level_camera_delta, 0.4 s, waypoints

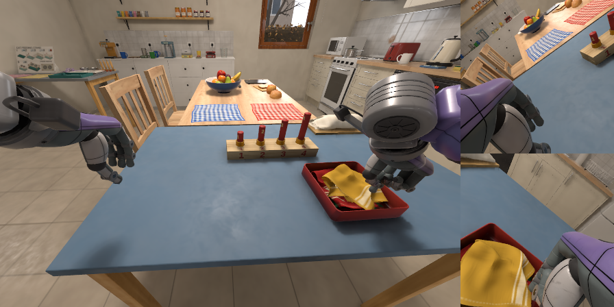R 324 268 247, 0 100 1, 98 0 18, 0, tips 21 44 80, 17 48 125, 6 44 75, -10 40 66. L -205 195 229, -1 100 9, 6 9 -99, 25, tips 15 -27 124, 21 -67 125, 4 -67 125, -12 -67 122. Base. Camera 337, 0 57 82, 100 0 0

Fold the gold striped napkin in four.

R492497493499503500500t500500500i500500500m501500500r500500500 L500500500500500500501t500500501i500499500m500500500r500500500 B500500500
